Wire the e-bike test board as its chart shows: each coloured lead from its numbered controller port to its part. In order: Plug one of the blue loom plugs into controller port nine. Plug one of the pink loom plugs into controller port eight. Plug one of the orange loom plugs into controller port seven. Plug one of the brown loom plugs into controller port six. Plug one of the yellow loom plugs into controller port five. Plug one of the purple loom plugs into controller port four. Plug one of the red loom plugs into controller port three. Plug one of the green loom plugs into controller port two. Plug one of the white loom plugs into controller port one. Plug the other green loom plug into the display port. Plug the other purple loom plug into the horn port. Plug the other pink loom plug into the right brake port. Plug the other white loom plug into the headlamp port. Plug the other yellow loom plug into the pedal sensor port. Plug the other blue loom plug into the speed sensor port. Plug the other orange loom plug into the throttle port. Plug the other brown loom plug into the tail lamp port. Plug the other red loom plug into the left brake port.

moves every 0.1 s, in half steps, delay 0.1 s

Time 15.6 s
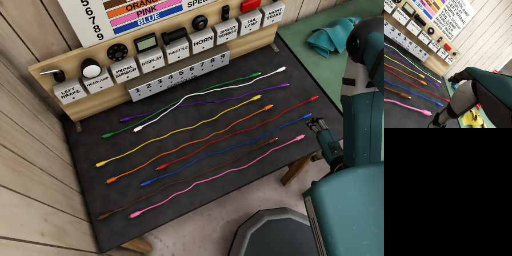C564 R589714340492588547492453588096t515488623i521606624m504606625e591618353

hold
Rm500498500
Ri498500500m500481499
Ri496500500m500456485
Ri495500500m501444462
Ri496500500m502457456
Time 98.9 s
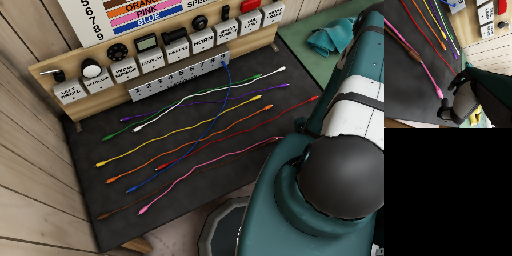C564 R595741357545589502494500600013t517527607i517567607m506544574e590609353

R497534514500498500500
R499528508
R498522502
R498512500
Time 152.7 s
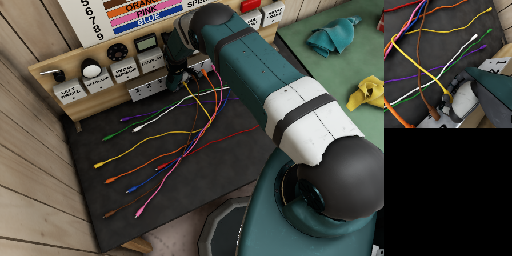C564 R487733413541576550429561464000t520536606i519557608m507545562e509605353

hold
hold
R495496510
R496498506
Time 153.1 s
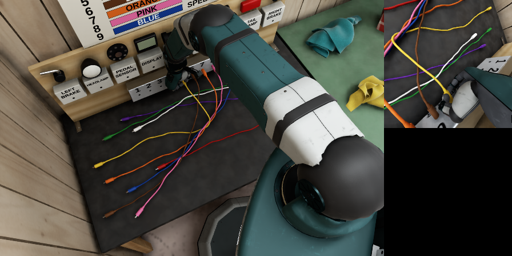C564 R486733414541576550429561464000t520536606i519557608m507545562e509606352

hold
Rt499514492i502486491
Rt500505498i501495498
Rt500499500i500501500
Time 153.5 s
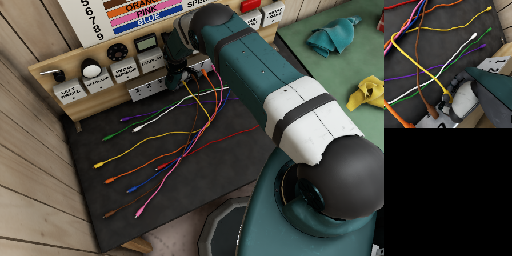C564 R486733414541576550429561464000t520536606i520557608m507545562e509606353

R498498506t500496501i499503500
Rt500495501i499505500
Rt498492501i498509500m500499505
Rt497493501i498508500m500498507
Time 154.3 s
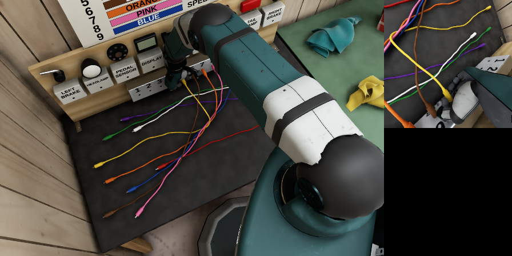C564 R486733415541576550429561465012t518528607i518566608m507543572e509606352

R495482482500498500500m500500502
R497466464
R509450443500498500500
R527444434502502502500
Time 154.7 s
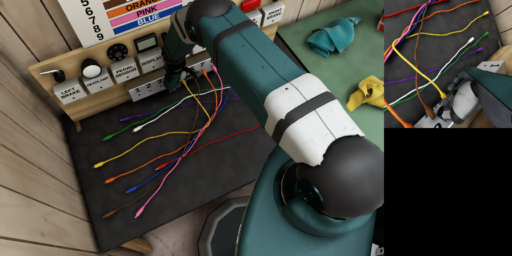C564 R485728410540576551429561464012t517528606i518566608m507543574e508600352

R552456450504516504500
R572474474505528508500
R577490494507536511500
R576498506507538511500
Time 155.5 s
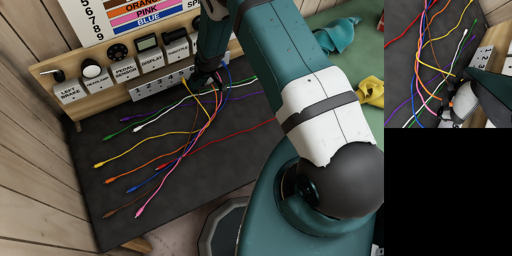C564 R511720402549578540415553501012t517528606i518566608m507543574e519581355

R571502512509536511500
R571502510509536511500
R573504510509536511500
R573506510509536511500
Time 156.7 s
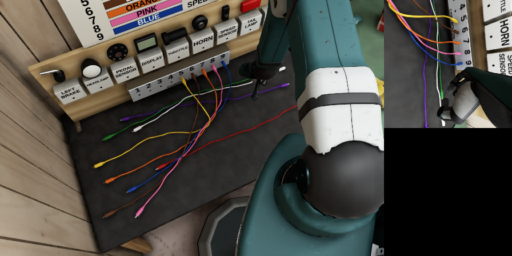C564 R556725407550585517435524572012t517528606i518566608m507543574e549585362

R575510510513534511500
R575510510513534511500
R577514510513534511500
R577522510515534511500
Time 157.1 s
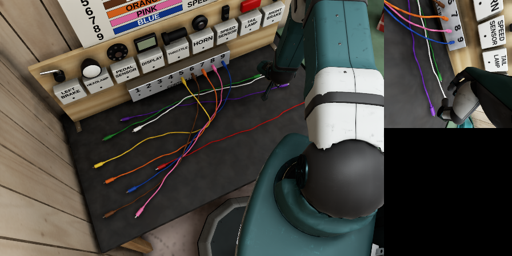C564 R571727409546588513453511587012t517528606i518566608m507543574e560589362

R571540512515530511500
R559554511513526509500
R538554507507516507500
R514540503
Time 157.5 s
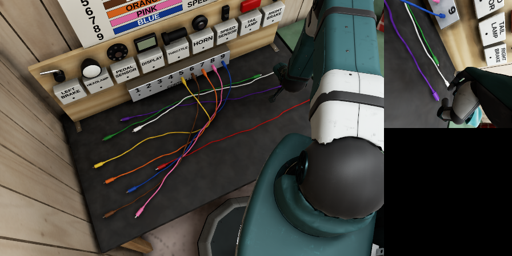C564 R584736412542590513471500596012t517528606i518566608m507543574e569599361

R502522500
hold
hold
hold
R501514512500496496500
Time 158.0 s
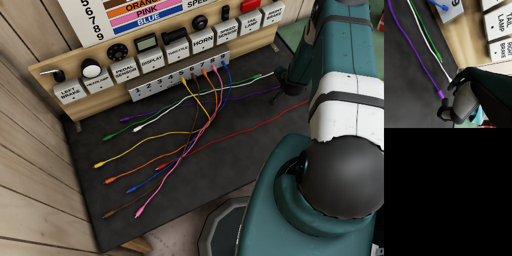C564 R585740412541590513472499596012t517528606i518566608m507543574e570605360

R502528522500494494500
R502534520500494494500
R501532514502496496500
R500526506
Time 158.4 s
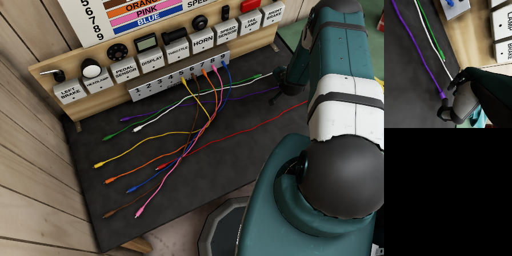C564 R586744415544589514469500595012t517528606i518566608m507543574e570611360

R500520502500498498500
R500510502
hold
hold
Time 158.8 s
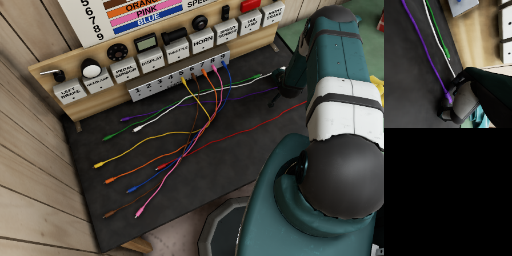C564 R586748416545588515468500595012t517528606i518566607m507543574e569615359

Rt500505500i500496500
hold
Ri500496500
Ri500496501
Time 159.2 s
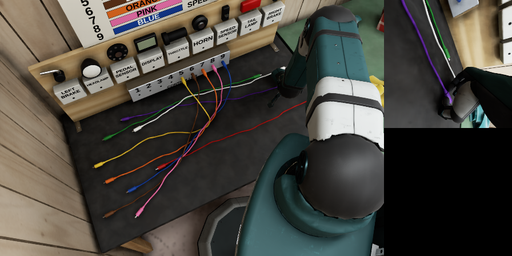C564 R586748416545588515468500595006t517532606i518563607m507543574e569615359

Ri500496501
Rt500502500i500496501
Rt500502500i500495500
Rt500503500
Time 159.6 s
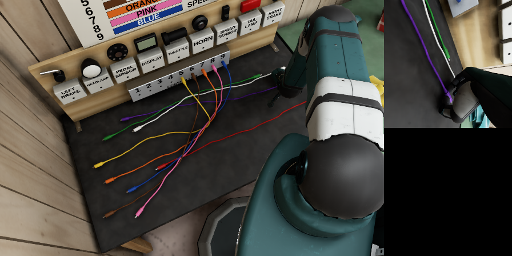C564 R585748417545588515468500595003t517534606i518559608m507543574e569615359

Rt500499500i500499500
Rt501506497i501494497m500500498
Rt502513492i503488492m500500497
Rt503518489i504483489m500500497
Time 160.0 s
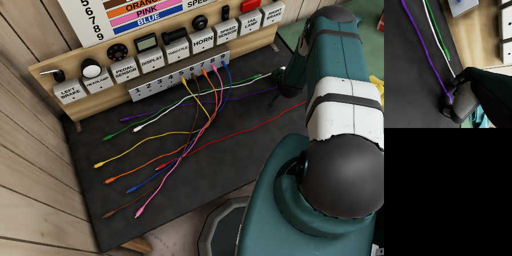C564 R586748417545588515468500595001t517534606i519558607m507543574e569615359

Rm500500497
R500504496t503517490i501483490m500500497
R502498498m500500497
R502490498m500500497
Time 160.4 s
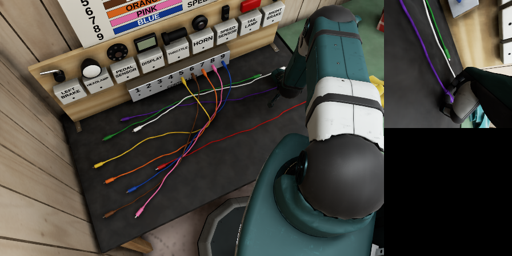C564 R585748416545588515468500595000t518536605i519557607m507543570e569615359

R500480498t502516491i503485490m500500497
R500470500t501512494i502488493m500500497
R500466500t500507496i501492495m500500497
R502478500i499492496m500500497
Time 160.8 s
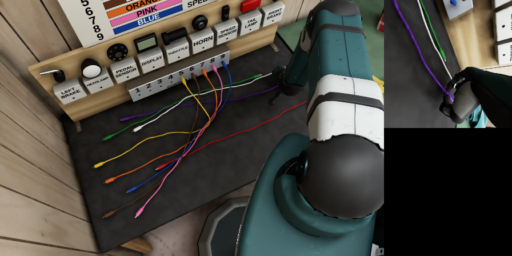C564 R585744416545588515468500595000t517536605i523556608m507543566e569611360

Rt502507497
Rm500501498
hold
R496496498
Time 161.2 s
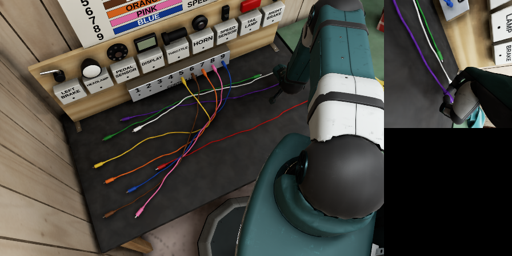C564 R586742416545588515468500595000t518535606i518557608m507544563e570608360

R476480494496492498500
R452464492493482493500
R433450489489474491500
R421446484485470489500t502509496i502492495m500501500
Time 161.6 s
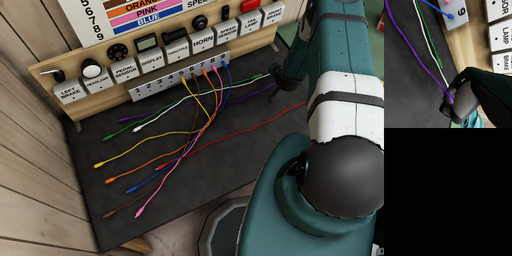C564 R579737415546587516460504592000t518535606i518557608m507544563e567604361

R417448483485468489500t502511494i502490493
R417454483485466489500t502513493i503488492
R417462483485466489500t502514492i503486491
R417470483487466489500t502516491i504485490
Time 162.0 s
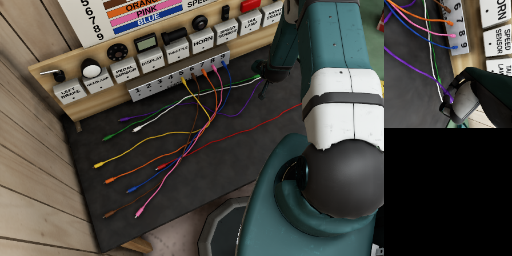C564 R563726412549585518441517579001t518535606i518557607m507545563e557590362

R417478485487466489500t502518489i504484489
R419484485487466489500
R419488483487466489500t502517490
R419492483489466489500t501515492i503485491
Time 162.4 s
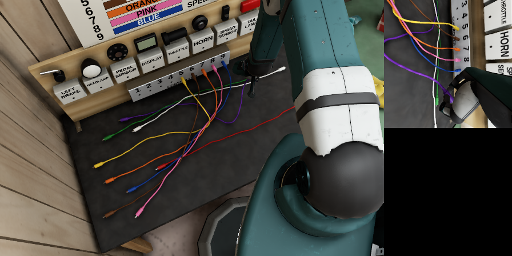C564 R546722409551583523426529560000t518536606i519557607m507545563e546583361

R419494483489466489500t501511495i502489494m500500499
R419496483489466489500t501508497i502491496
R421498484491466489500i502491495
R421500484491466489500
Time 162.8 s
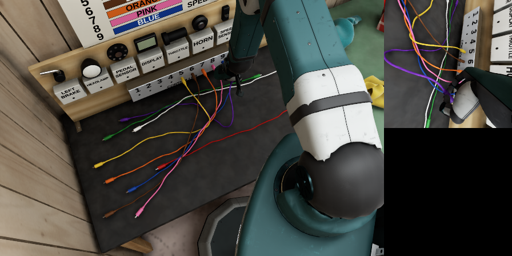C564 R530721406551581529416540537001t518535606i519557608m507545562e534581360

R421500482491466489500
R419500481491466489500
R421500482491466489500
R421500484491464489500
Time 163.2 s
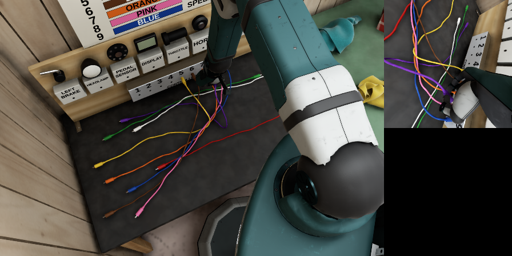C564 R514721403549579537413548513001t518535606i519557608m507545562e524580357

R421500482491464489500t501510495i501490494m500500501
R419502481491466489500t501512494i502488493
R419506481491466489500t502514493i503487492
R421510484493466489500t501512494i502488493
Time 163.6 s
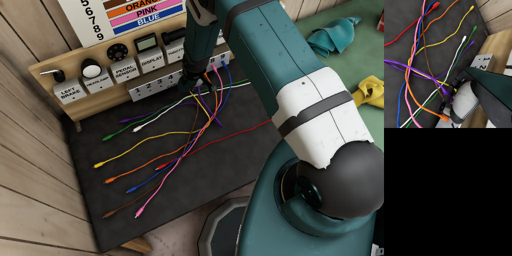C564 R500721400546578543416554491001t518535606i518557608m507545562e514582353

R424520492493468491500t502514493i503487491
R427530504495472492500t502515492i502485490
R444538520496482494500t503516491i498484489
R464540529498492498500t504518489i502482486
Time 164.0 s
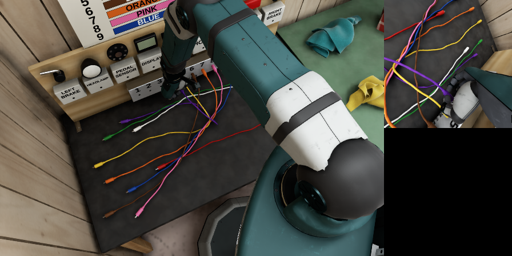C564 R484725399540577549425559469000t516536606i520557608m507545563e505589350

R478534528i504482487
R486524523500498500500
R493512511
R498504504t503515492i503485490m500500499
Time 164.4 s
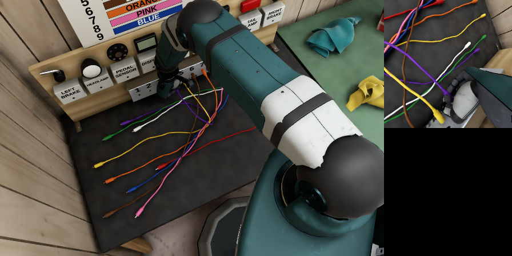C564 R479732405540577550428559465000t517536606i518557608m507545563e504601350

Rt503510495i503488493
Rt502508496i502491494
hold
Rt501508496
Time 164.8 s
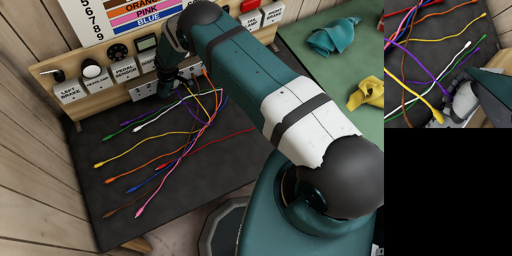C564 R479732405539577550428559465000t518535606i518556608m507545562e504602350

hold
R498500504500498500500
R497500508498494498500
R497500510496494496500
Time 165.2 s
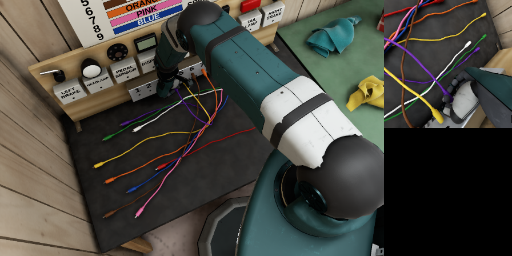C564 R478732406539577550428560465001t518535606i519556608m507545562e504602350

R497502510498496498500
R495504510
R495508508
R498510506
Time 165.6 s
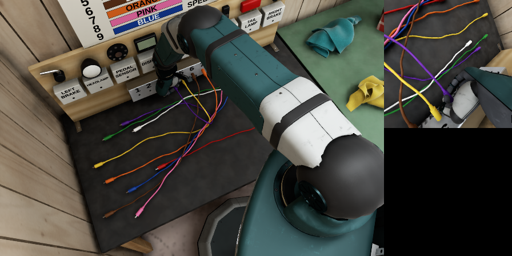C564 R477733408539577550430560462001t518535606i519556608m507545562e504604350

R498508504
R498504504
R496500504m500500501
R496496506500502500500t501511495i502489493
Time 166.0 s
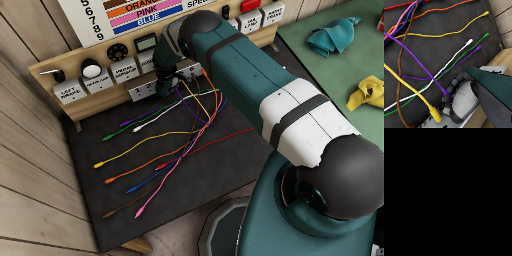C564 R477734408539577550430560462001t519535606i519556607m507545562e504607349

R496492506502504502500t501513494i503487492
R496490506t501515492i503485490
R496492506502502502500t501517491i503484489
Rt501519490i504482487
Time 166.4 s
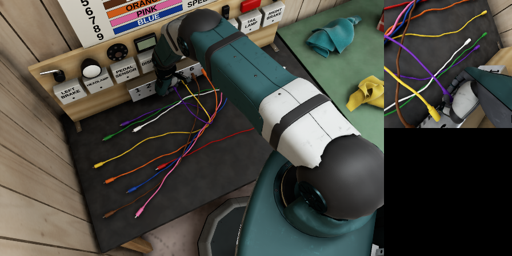C564 R477733408539577550429560463000t519536606i519556608m507545563e504606349

hold
hold
R496496506
R493494509
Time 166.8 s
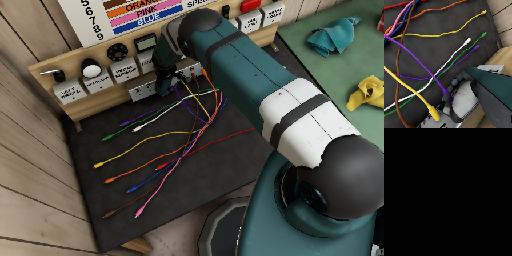C564 R477733408539577550428560464000t519536606i519557608m507545563e504606349

R493492511
R491492515
R491494517
R488494519
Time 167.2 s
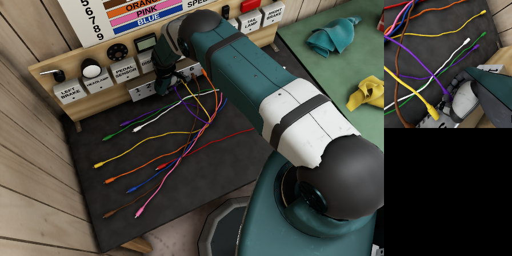C564 R476733409539577550429560464000t519536606i519557608m507545563e504606349

R488494521
hold
hold
R495494510502502502500
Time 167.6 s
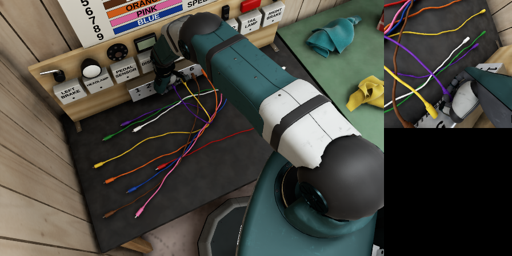C564 R476733410539577550429560464000t519536606i519557608m507545563e504608349

R496496506
hold
Rt500514493i503485490
Rt500505498i501494497
Rt500499500i500501500
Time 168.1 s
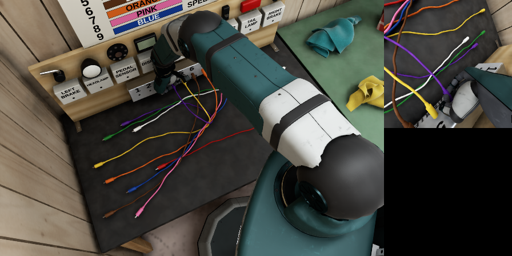C564 R476733410539577550428560464000t519536606i519557608m507545563e504607349

Rt500497500i500503500
R498498506t500495500i500505500
Rt499491500i499510499m500498504
Rt498493500i499508499m500497507
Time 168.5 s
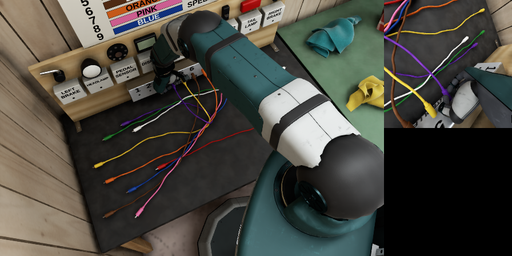C564 R475733410539577550428560465004t519533606i519560608m507545563e504607349

Rt498497500i499504500m500500509
R498498500500500500500i499500500m499500508
R495484486500498500500m499501508
R495466465500496500500m499501508
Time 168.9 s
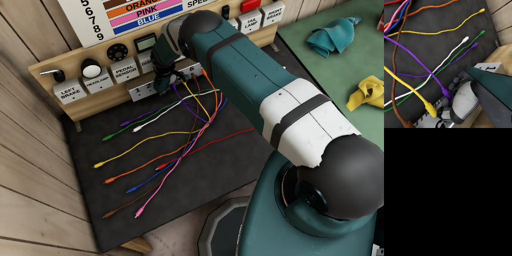C564 R475732410539577550428560465012t518527607i518567608m506543571e504607349

R511450443m500501504
R532444432500500502500m500501500
R563456445504512504500
R587476467505526508500t500498500i500502500m500500498
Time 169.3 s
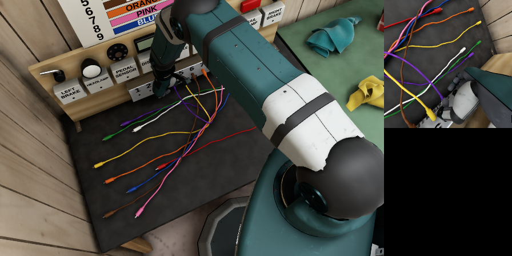C564 R477723400538577552428559464012t517528606i517567608m506543577e502590348

R599492486505534508500
R601498496507536511500
R600502500507536511500
R598502502507536511500
